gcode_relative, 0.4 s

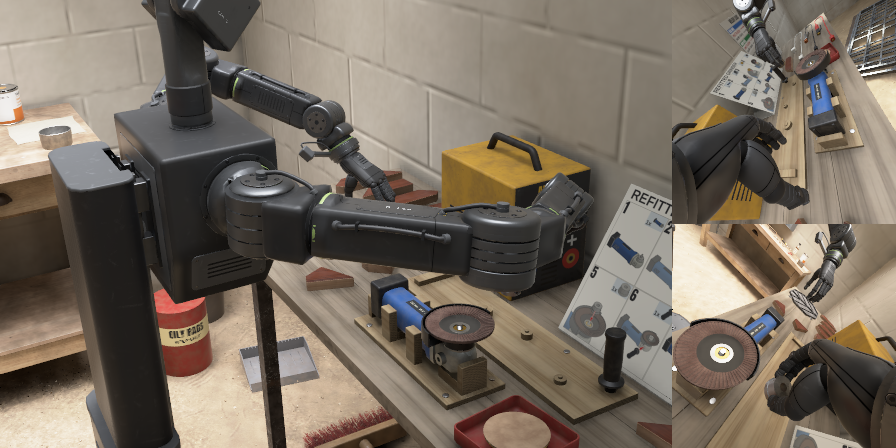R 510 -174 166, 0 0 -100, -6 100 0, 22, tips 13 22 104, 20 55 105, 5 57 105, -8 35 47, -18 35 43. L 437 192 180, 0 0 -100, -50 87 0, 62, tips 13 -2 104, 17 -76 105, 3 -77 105, -10 -77 102, -23 -76 91. Base. Camera -284 -1181 856, 39 82 -41, 89 -45 -5

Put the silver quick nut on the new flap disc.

T1 G91 G1 X-43.0 Y6.9 Z-0.1 A-0.1 B0.0 C15.6 S7.0
T2 G91 G1 X0.0 Y0.0 Z0.0 A0.0 B0.0 C0.0 S62.1
